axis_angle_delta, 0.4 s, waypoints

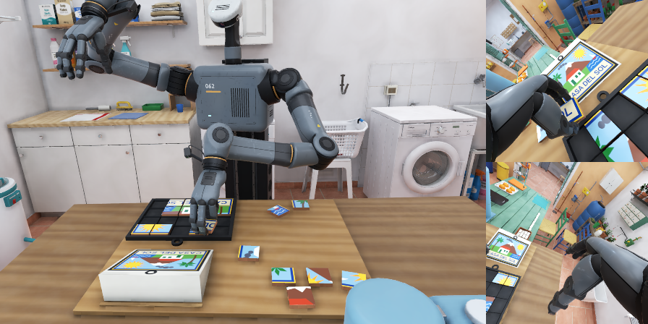R 562 -200 453, 0 0 -100, 100 0 0, 96, tips 17 -13 122, 29 106 123, 6 107 125, -18 107 121. L 593 91 76, -3 -1 -100, -100 -8 3, 46, tips 16 -15 123, 26 -77 124, 6 -77 125, -13 -42 57. Base. Camera 1251 410 497, -90 -29 -34, -29 96 -3

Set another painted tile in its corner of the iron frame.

right position: 0.0 0.0 0.0; index: 0.0 0.0 0.0; middle: 0.0 0.0 0.0; ring: 0.0 0.0 0.0
left position: -6.7 -10.2 -0.5; rotation: -0.01 0.33 0.94 4.6; gripper: 3.1; thumb: 0.1 -0.8 -0.1; index: 0.0 0.4 0.0; middle: 0.0 0.4 -0.1; ring: 0.0 0.0 0.0
base: 0.0 0.0 0.0
